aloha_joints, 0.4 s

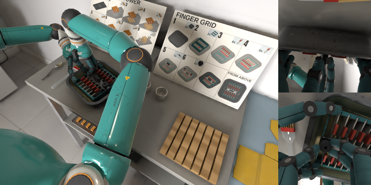R joints 134 34 -81 76 106 -92 166, 533 39 65, 0 0 -100, -10 -99 0, 18, tips 0 -18 145, 12 19 146, -12 15 146. L joints 115 59 -87 73 -19 75 0, 536 41 49, -40 -78 -48, 90 -43 -6, 126, tips 0 74 146, 12 -73 146, -12 -73 146. Torso joints 340. Camera 68 -328 594, 61 15 -78, 29 -96 4
[2.007, 1.022, -1.521, 1.267, -0.328, 1.312, 0.005, 1.00, 0.000, 0.074, 0.146, 0.012, -0.073, 0.146, -0.012, -0.073, 0.146, 2.335, 0.601, -1.421, 1.323, 1.853, -1.599, 2.904, 0.14, 0.000, -0.018, 0.145, 0.012, 0.019, 0.146, -0.012, 0.015, 0.146, 0.340]

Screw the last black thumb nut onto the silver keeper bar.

[2.004, 1.023, -1.523, 1.270, -0.334, 1.308, -0.001, 1.00, 0.000, 0.073, 0.146, 0.012, -0.071, 0.147, -0.012, -0.073, 0.146, 2.323, 0.608, -1.374, 1.327, 1.833, -1.630, 2.243, 0.19, 0.000, -0.021, 0.145, 0.012, 0.021, 0.146, -0.012, 0.019, 0.146, 0.339]
